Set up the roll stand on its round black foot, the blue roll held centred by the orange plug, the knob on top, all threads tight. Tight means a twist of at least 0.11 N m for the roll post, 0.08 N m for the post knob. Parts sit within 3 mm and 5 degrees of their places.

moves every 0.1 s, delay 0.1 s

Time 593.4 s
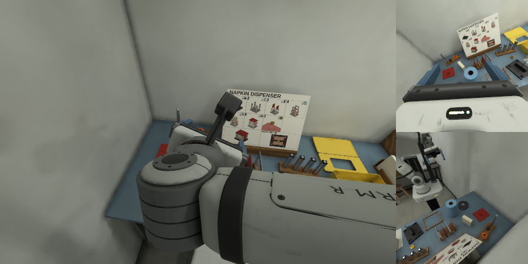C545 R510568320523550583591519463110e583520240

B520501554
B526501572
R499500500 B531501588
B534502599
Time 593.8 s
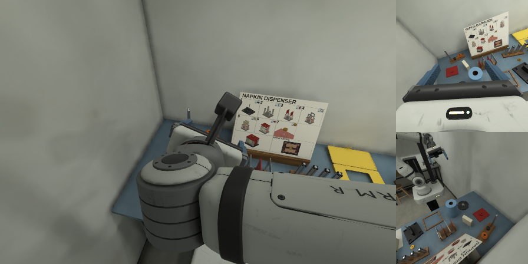C545 R510568320523550583591519463110e582520239

B533500604
B530500606
B529503602
B524503591
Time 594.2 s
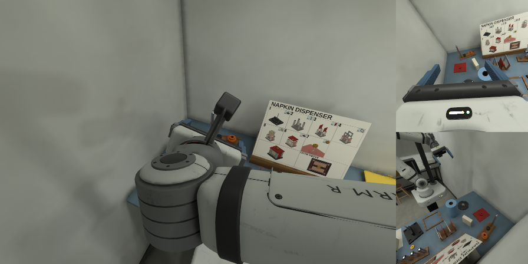C545 R509568320523550583591519463110e581520239

R498501503 B516500571
B508501551
hold
R498501503
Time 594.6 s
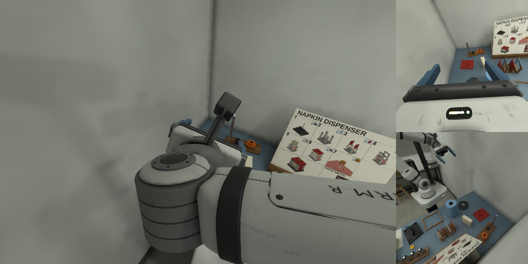C545 R509568320523550583591519463110e582520241

hold
R503499499
hold
hold
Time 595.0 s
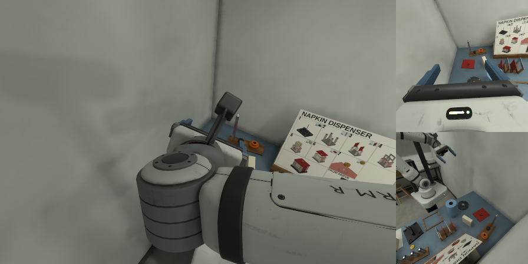C545 R510568320523550583591519463110e583520241

hold
hold
hold
hold
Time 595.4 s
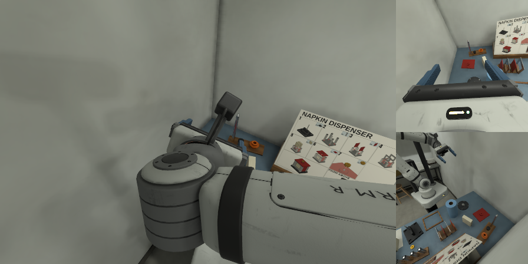C545 R510568320523551583591519463110e583520240

R501502504500499503460 B500500500
R502505509500499507460
R504508515500498512460
R504510519499496516460
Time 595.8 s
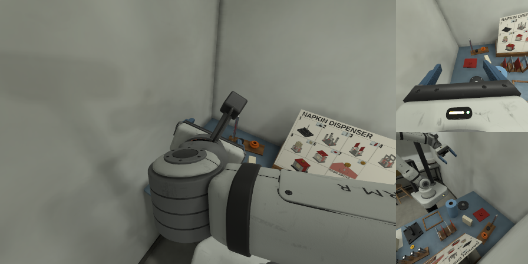C545 R510569322519552583590525464098e583521238

R504511520498495519460
R504511519497495519464
R503512519495495519500
R502512518494494519500
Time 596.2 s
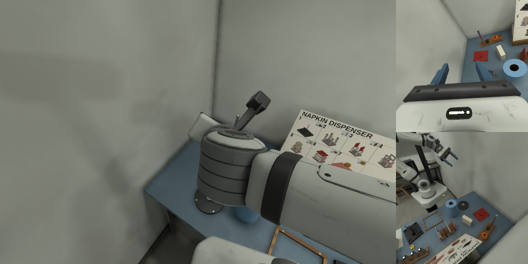C545 R512574330500557582583546468062e583524226

R502511516493495518500
R502509514492495516500
R501508513492495514500
R501507513493496512500
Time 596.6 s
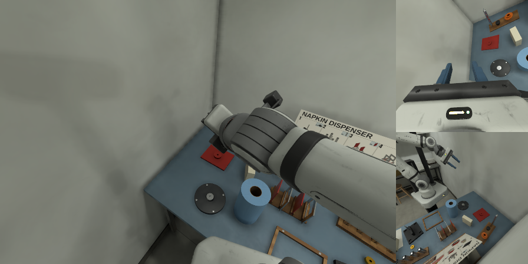C545 R513578337480563575572561468048e571524214

R502507511492496511500
R502508511490496511500
R501508513489495512500
R501509514488494513500
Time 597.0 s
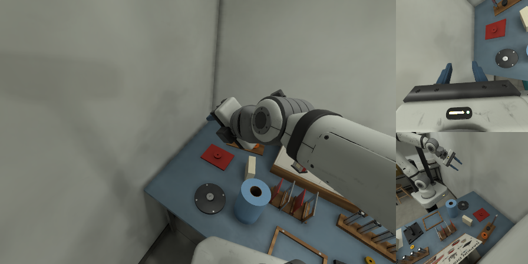C545 R514581342467567566563568463048e559521214

R502509515486494513500
R503509514484495512500
R503509514483495510500
R504510514482495508500
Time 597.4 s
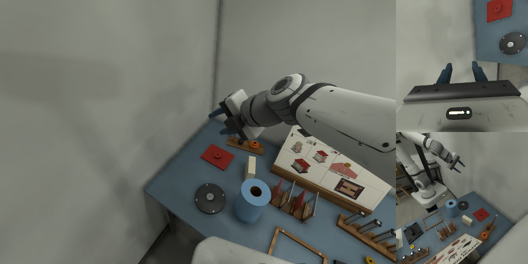C545 R515585348449572546554569452048e547515232

R504510514481495507500
R505510514481495506500
R505510514481495504500
R506510514480495502500
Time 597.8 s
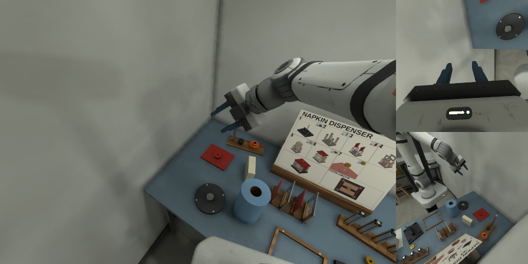C545 R517589354440577523552559438048e547513253

R506510514480495500500
R507511514480496499500
R507511514480496497500
R508510514481496495500
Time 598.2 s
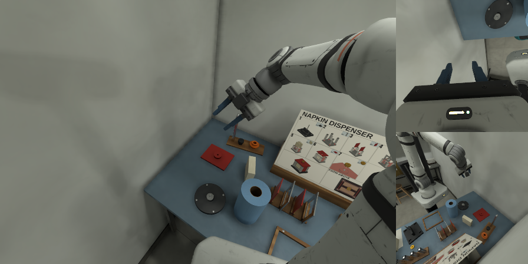C545 R519593359439579500556543429048e548514268

R508510515481495494500
R508510515481495493500
R508510515482496492500
R508510515483496491500
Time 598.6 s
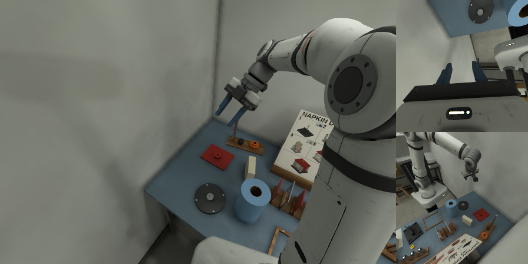C545 R523598365448581472564514424048e549521293

R509509515484495489500
R510509515485495487500
R510509516487495485500
R510510515489495484500
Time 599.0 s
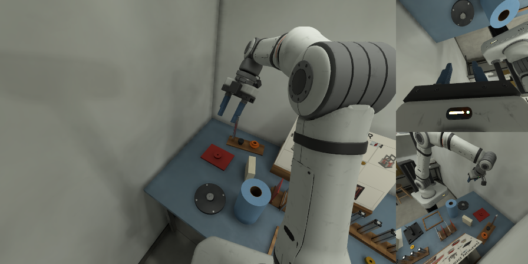C545 R527601372465580451569487429048e547530310

R510510516490495483500
R510509517493495482500
R511509518496495481500
R511509518499495481500
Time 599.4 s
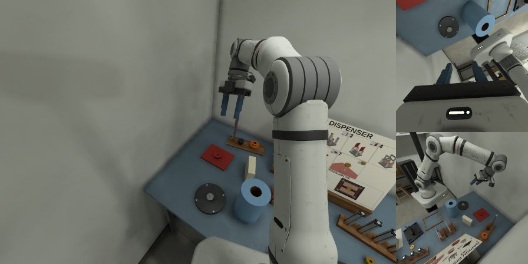C545 R531605378489580441567463436048e543540321

R511510519502495481500
R511511520506495481500
R511511521510495482500
R511511523512495484500
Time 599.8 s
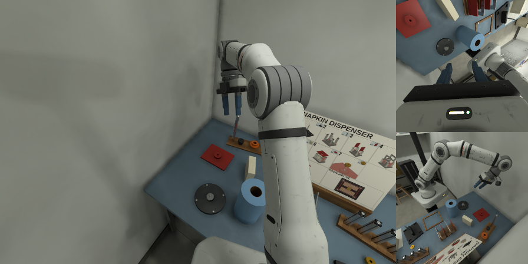C545 R536610387514583447560450438048e538545326

R511511525515496486500
R511513527517496489500
R510512527519496492500
R510513529519497496500
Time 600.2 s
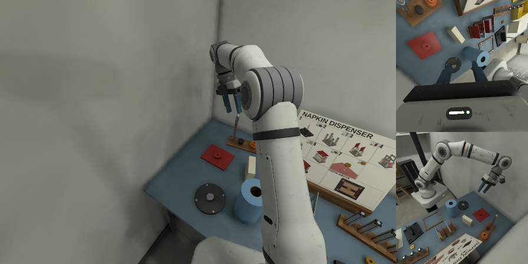C545 R540614396529588464556453431048e536545326

R509514532520497499500
R509516534520498504500
R509516536519499508500
R510518538516500513500
